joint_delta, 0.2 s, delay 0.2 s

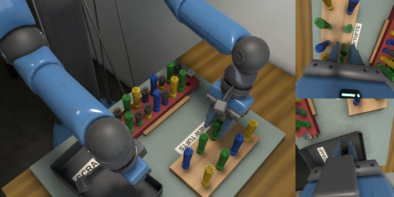R joints 2 7 91 14 -99 -92, 478 -174 897, -1 24 -97, 100 4 -1, 22. L joints -13 16 80 14 -92 105, 524 62 900, 1 -24 -97, -100 -3 0, 34. Torso joints 800. Base. Camera 717 -353 1549, -46 42 -78, 68 74 0

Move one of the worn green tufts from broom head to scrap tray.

R503499454502548484511 L500504450500544489466 B500500500
